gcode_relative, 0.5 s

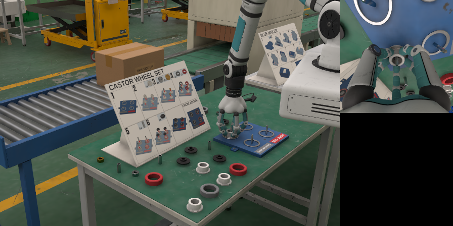R 431 -335 36, 0 0 -100, 0 100 0, 33, tips 0 -23 146, 23 -8 147, 15 21 146, -14 20 146, -22 -8 146. Base. Camera 20 1066 722, 40 -83 -39, -90 -44 1

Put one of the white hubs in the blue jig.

G91 G1 X0.4 Y0.5 Z-0.2 A0.0 B0.0 C0.0 S40.2
M100 (thumb) 0.0 -14.3 5.0
M100 (index) 19.9 -8.6 9.3
M100 (middle) 11.7 16.9 7.7
M100 (ring) -12.5 14.7 7.3
M100 (little) -17.7 -5.7 6.5
